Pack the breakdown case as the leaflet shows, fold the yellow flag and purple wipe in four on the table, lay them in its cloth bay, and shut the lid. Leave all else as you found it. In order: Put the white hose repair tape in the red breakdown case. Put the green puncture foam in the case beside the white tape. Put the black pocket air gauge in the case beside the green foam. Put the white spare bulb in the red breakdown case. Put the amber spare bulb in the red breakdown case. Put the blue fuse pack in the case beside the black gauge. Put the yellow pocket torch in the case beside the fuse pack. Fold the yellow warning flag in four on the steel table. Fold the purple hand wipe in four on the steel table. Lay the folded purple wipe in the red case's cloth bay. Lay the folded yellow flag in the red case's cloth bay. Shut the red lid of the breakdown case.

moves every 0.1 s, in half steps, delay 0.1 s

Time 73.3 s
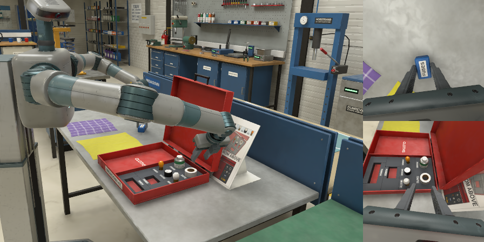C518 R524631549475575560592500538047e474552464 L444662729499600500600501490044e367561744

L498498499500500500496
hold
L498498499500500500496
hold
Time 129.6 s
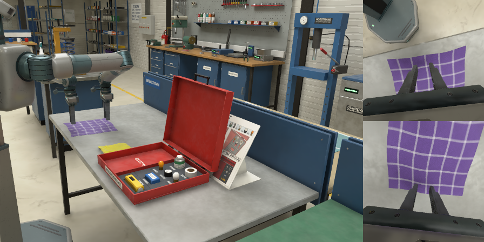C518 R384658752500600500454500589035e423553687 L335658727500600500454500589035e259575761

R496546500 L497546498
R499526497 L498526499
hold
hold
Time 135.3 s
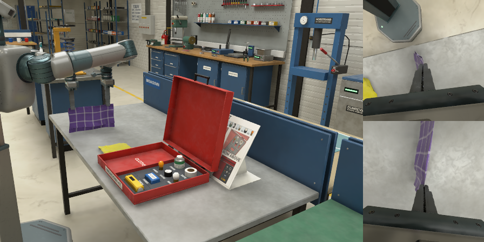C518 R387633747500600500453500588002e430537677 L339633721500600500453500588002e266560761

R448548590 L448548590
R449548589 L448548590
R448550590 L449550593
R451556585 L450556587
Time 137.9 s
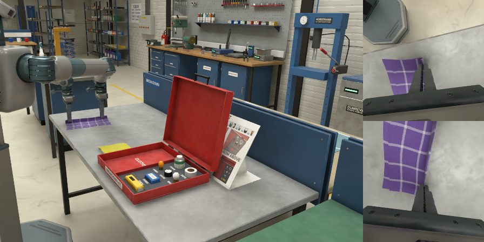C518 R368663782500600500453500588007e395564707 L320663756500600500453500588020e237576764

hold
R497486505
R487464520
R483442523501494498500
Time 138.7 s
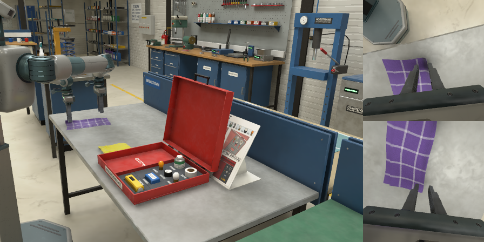C518 R365653784501600501447499585034e395558708 L320664756500600499453500588028e237576764

R485492422514418497500
R483496421514416497504e564472458
R483496418512416496500e560476457
R483496418512416496504e554480458
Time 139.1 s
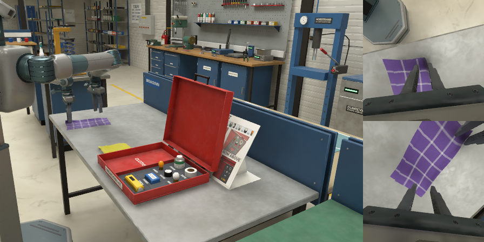C518 R363651773501600509416496554042e407552701 L320663756500600500453500588028e237576764

R483498418512416496500
R483498418514416497505
R482496420514416497500
R481496417514416497504 L496484507
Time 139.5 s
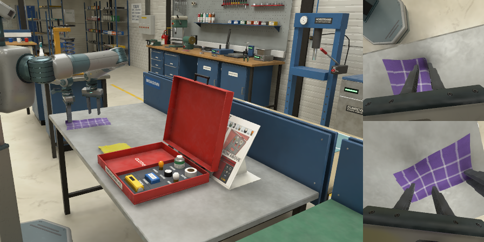C518 R360651760497599517400496508051e416548693 L320664756500600500453500588028e237577764

R479496416512414496500 L486464522
R482496430509430496500e533492466 L485442531500494500500e487460506
R487498457506456499500e520494479 L493428526497486501500
L510436518493468503506
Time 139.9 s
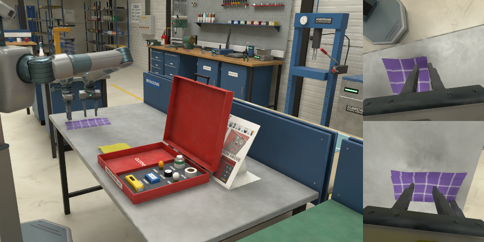C518 R358651747490597521408499461055e424547686 L318659759500600500453500588028e235574764

L528460512488446504500
L540482511485428505504
R501498498 L546492512485418505500
L546496512485416505504
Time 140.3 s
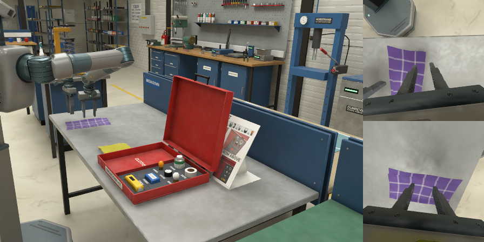C518 R357651745488597522412500453055e425547684 L322651762499600494432504573038e238570765

L546496512485416505500
L548496514482416506504
L550496515482416506500
L550496515483416504505
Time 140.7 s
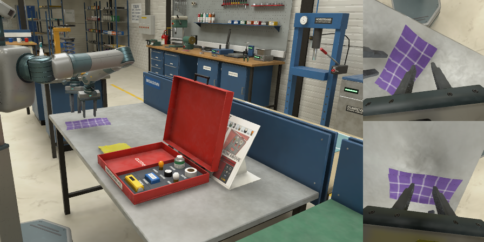C518 R357650745488597521412500453055e425547684 L330651765501599484405506532046e245572764

L550498515485416505500
L550496515483416504504
L552496516483416504500
L541496514486430503500
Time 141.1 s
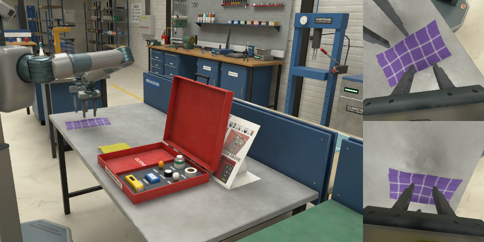C518 R357651745488597521412500453055e425547684 L338651767507597476401503483055e251575763

L526498507492456502500
L511498502497480501500
hold
L498498499
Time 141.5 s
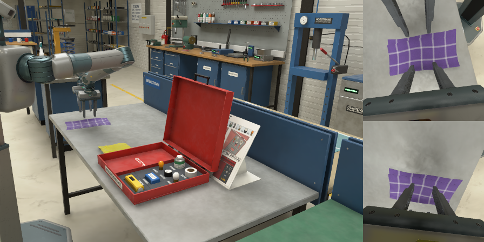C518 R357651745488597521412500453055e425547684 L344650769513595473411500454055e254576762

hold
hold
hold
L497498498
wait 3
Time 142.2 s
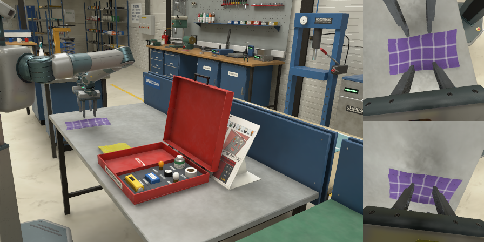C518 R357651745488597521412500453055e425547684 L344650769514596474412500453055e253576762

R496534502501502498500 L498534503500502500500
R494566506503504499500 L499566506500504500500
R493580503 L499578506
R498566503 L500566504
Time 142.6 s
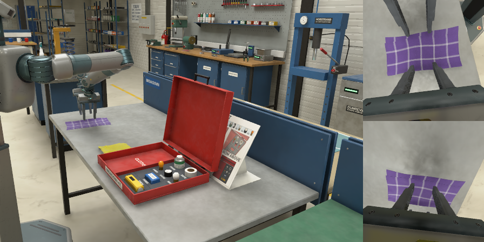C518 R357657745489597522411500454055e424550686 L344657770513595473411500454055e254578762

R497550501 L500550500
R498542499 L497540498
R498528496 L497528498
hold
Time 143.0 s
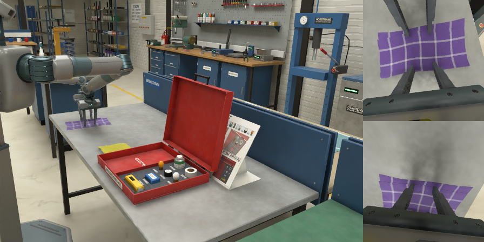C518 R356666746489597523411500455055e423557687 L344666770513595473411500455055e256584760

R499506497
hold
L498504499
hold
R499506497498500499495 L498504499500500500495
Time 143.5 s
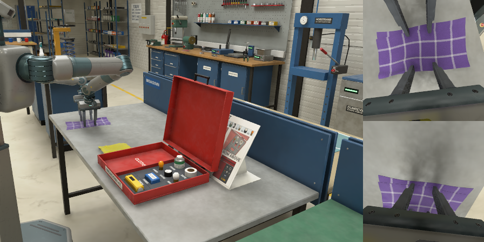C518 R356666746489597523411500455055e423559687 L344666770513596473411500455055e256585760

hold
R499506497499500497495 L498504499500500500495
hold
R499506497501500498495 L498504499500500500495
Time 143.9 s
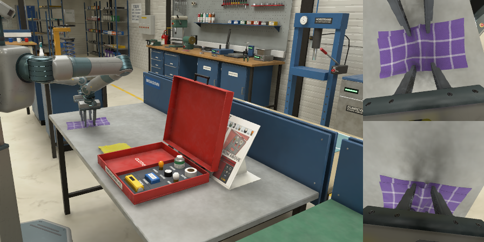C518 R356666746489597522411500455045e423558687 L344666770513595473411500455046e256585759

R501506498500500500500
R501506498500500500495 L499504497500500500495
hold
R501506498500500500495 L499504497501500498495
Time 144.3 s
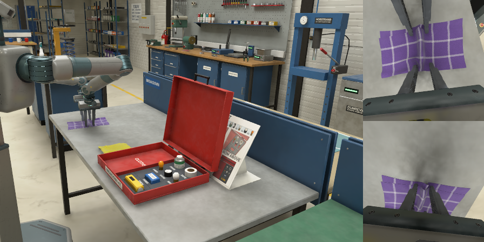C518 R356666746489597523411500455036e423558687 L344666771513595473411499455036e257585759

hold
R501506498500500500495 L498504499500500500495
hold
R501506498499500497495 L498504499500500500495
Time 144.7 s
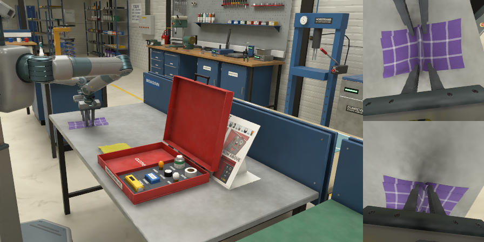C518 R356666746488597523411500455026e423559687 L344666770513595473411500455026e256585760

hold
R499506497499500497495 L498504499500500500495
R499506497500500500500
R501506498500500500495 L499504497500500500495
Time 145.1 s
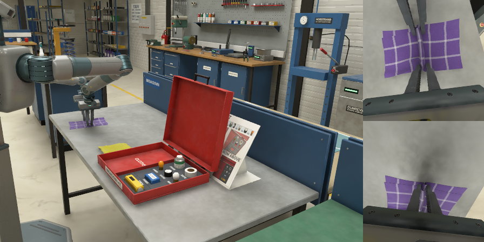C518 R356666746489597523411501454016e423558687 L344666771513595473411500455017e256585759

hold
R501506498500502500496 L498504499501500498497
hold
R502506497500500500497 L498504499500500500497
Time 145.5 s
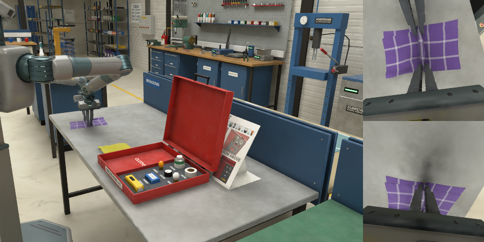C518 R356666746489597523411501455010e423558687 L344666770513595473411500455009e256585759

hold
R500506496498500499497 L497504498500500500497
hold
hold
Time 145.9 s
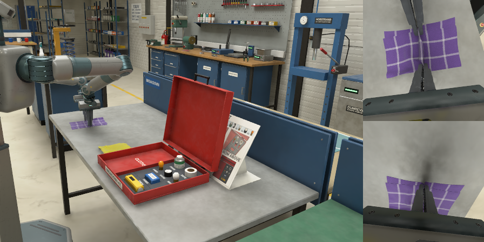C518 R356666746489597523411500455003e423559687 L344666770513595473411500455003e256585759

hold
R502504497 L498502499
R502500497500500500504 L498496499502500501504
R502494497 L498490499
R500486496 L498484499
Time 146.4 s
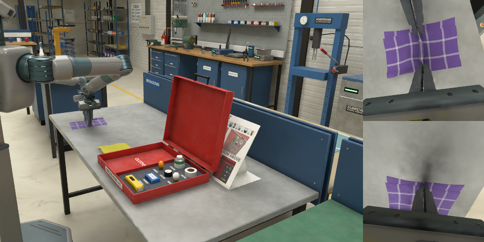C518 R356666746489597523411500455004e423558687 L344666770514595473411500455004e256585760

R499474497 L498472499
R498460496e498468503 L497460498e500472507
R498460496e498468503 L497458498e503476507
Re498478503 Le505484503
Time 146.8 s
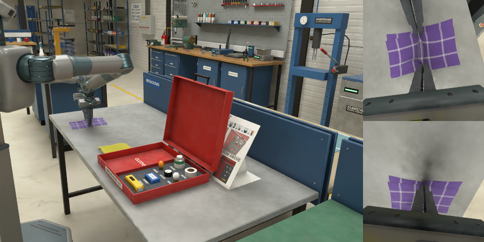C518 R356662746489597523411500455004e424556687 L344662770513596474411500455004e255582760

R499488497498500499500
hold
hold
hold
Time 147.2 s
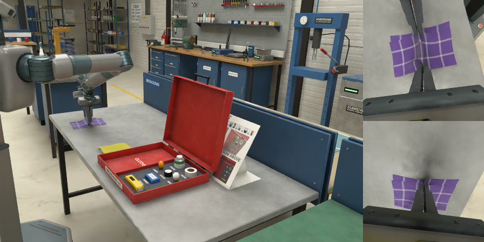C518 R356660746489597522411500455004e423553687 L344660770513596474411500455004e255580761

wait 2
R510456504506500487500 L510454506505500489500
R524414510513500475500 L523414512512498477500
R541390521518500464500 L541390521518500464500
R555394525521500459500 L552394526521500459500
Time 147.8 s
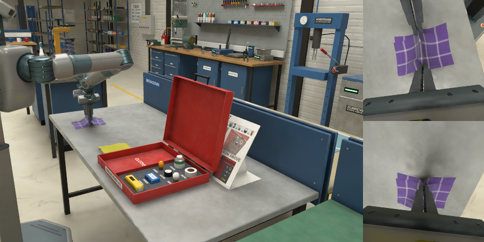C518 R358655747494597525411506455004e423549687 L346654771518595476411505455004e252578762

R569412533520502456500 L569410533520500456500
R580428538521502454500 L581426541521500454500
R589438542521500454500 L587438545521500454500
R583448540522500457500 L582448542523500455500
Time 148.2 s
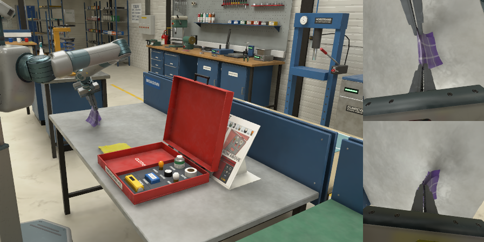C518 R368639752517592536416532457004e420536688 L356639777540591487415531457004e246574764

R537480516516500467500 L536478518517498468500
R481514488 L481514488
R439542466 L437540468
R418552458 L417552460
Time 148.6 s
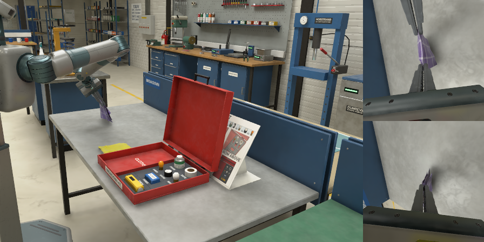C518 R377634756533583545424552461004e417533691 L364634781556582496423551461004e243577763

R411554454 L410554456
R408552452 L406554451
R409554450 L407554449
R412556452 L410556451500502500500
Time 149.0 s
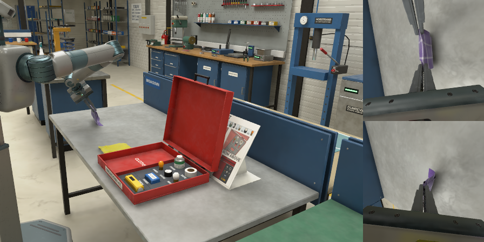C518 R363643749535582545425553462004e408542699 L350643774558582497424552461004e228583762

R422560458 L420560457e427526481
R435564464 L431566464
R445568471 L442570468
R453568473 L451568472
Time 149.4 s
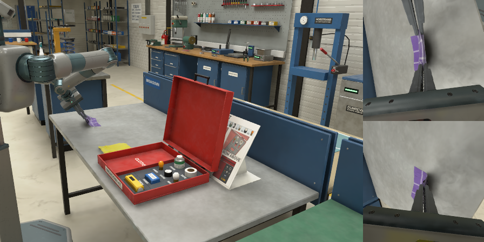C518 R349653742535582545424553461004e397552707 L337653767558581496424552462004e214587758

R468548480 L466548479
R482526487
hold
R500500496 L500500496
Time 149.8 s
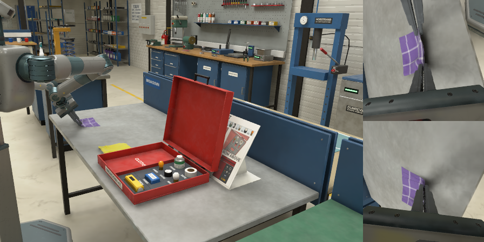C518 R343662739535582545424553462004e391561710 L330662764558581496424552462004e208591755

hold
hold
hold
hold
hold
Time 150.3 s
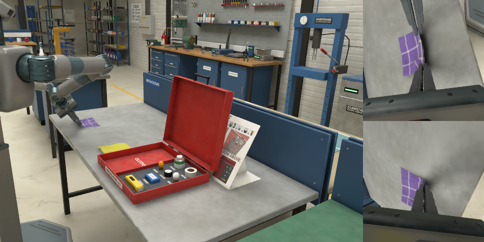C518 R343662739535582545424553461004e390561710 L330662764558582496424552462004e208592755

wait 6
R501498498500500500524 L502498497500500500524
hold
hold
L501498498
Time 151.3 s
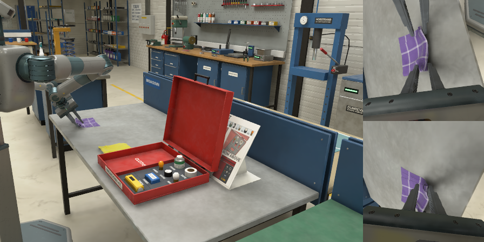C518 R343662739535582545424553461028e391561710 L330662764558582496424552462028e208592755

R498496496 L499494497
R487476490 L488474493
R476452485501500503503 L478452486500500500503
R473432486499500506500 L475432484497500505500
R481428488493500515514 L481430486493500515512
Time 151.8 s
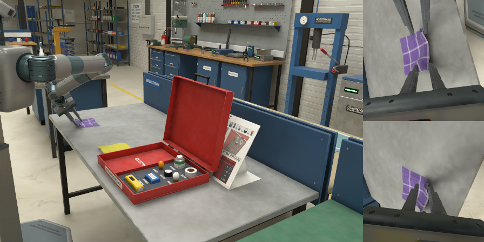C518 R340658738534583545424552461031e390559710 L328658763558582496424552462031e206590755

R497450493482500533500 L497450489483500534500
R508476498472500556512 L513476491473500554512
R514494500465502570500 L524494489465500570500
R515498502466502573500 L522496488464500572500
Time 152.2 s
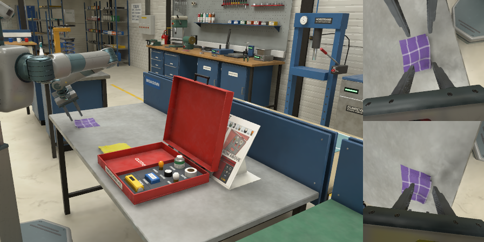C518 R339651737517592535416532457055e400551705 L327651761540591487415532457055e213582760

R508496503476500553500 L515494488474500552500
R501494503488500530500
R496494500497500512500
L494496499499500502500
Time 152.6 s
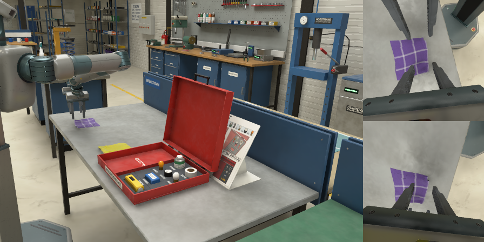C518 R341651738489597522411501455055e419552691 L330651760514595474411501455055e236576764

hold
hold
hold
hold
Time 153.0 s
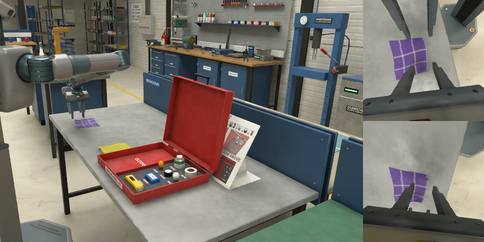C518 R341651738489597522411500455055e420553690 L330650760514595473411500455055e237576764

R497530498 L499530494
R494560499 L497560493502502501500
R496574500e485548512 L497574493
R497564501e487544509 L498564496
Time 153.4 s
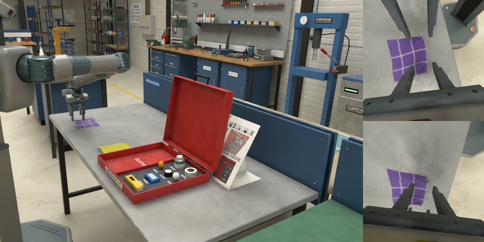C518 R340656738489597522411500455055e419556691 L329656760513596474411500455055e237578763

R498552499e489536507 L499552497
R498544499 L498544496
R498530496 L498530496
hold
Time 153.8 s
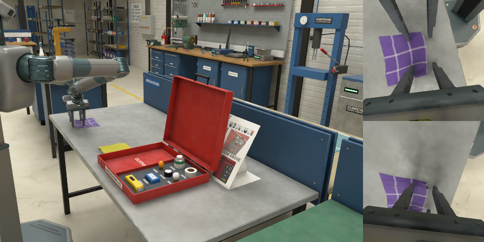C518 R340666738489597522411500455055e417562692 L329665759513596474410500456055e238583762

R501504498
hold
hold
L498504499
R499506497498500499495 L498504499500500500495
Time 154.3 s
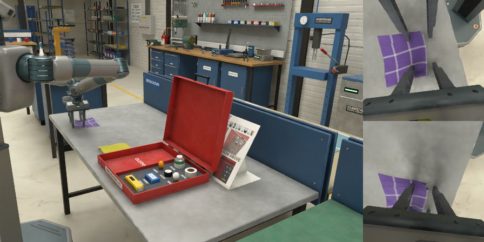C518 R340666738489597523411500455055e417563692 L329666759513596474410500456055e238584762

hold
L499504497499500502495
R501504498499500502500
L498504496499500502495
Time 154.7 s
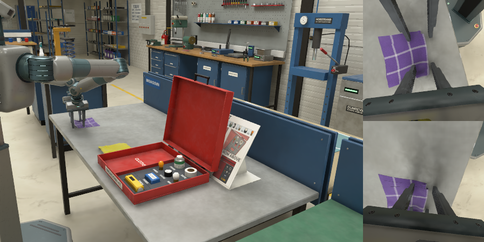C518 R340666738490597523411501455052e417563693 L330666759514596474410501456046e238585762

R499504497499500502495
L497504498499500502495
R498504496499500502495
L497504498499500502495
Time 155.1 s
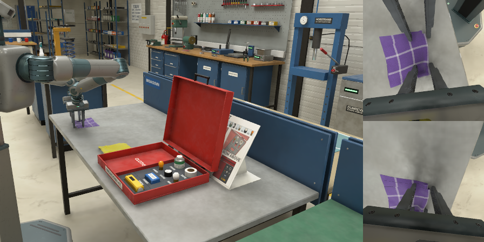C518 R340666738490597523411501455040e417563693 L330666759514596474410501456036e238585762

R498504496499500502495
L496504495499498502495
R498506496499500502495
L495504497499500502495
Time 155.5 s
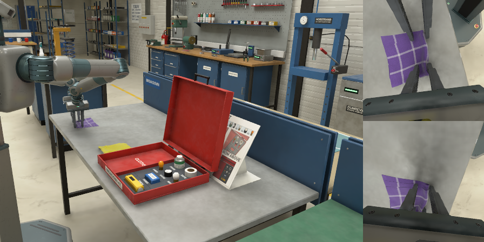C518 R340666738490597523411501455030e417563692 L330666759514596474411501455026e238585762

R499506494499500502495
L497504498499500502495
R499506494499500502495
L498504496499500502495
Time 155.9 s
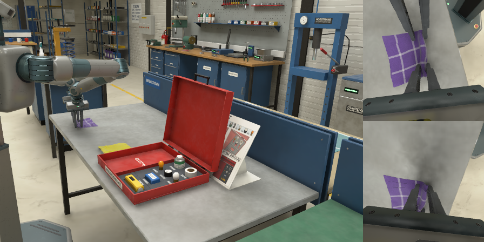C518 R340666738489597523411501455021e417563692 L330666759514596474410501455017e238585762

R499506497497500501495
L497504498500500500496
R499506497499500502495
L497504498500500500497
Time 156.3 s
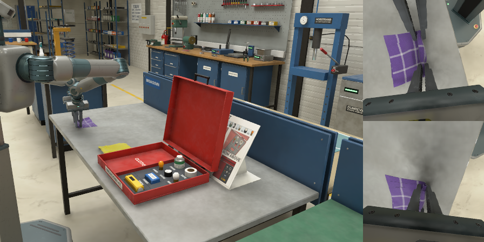C518 R340666738489597522411501455012e417563692 L330666759514596474410501456008e238585762

R499506494499500502497
hold
R499506494498500499497
L498504499499500502497
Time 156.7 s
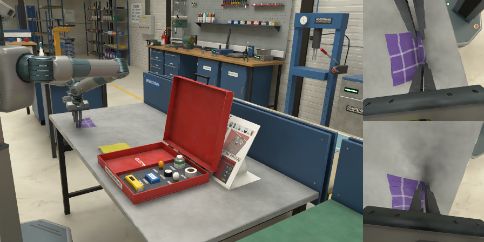C518 R340666738489597523411500455009e417563692 L329666759514596474410501456005e238585762

hold
R500504496
R500500496499500502497 L499500497502498501504
R500496496 L498496499
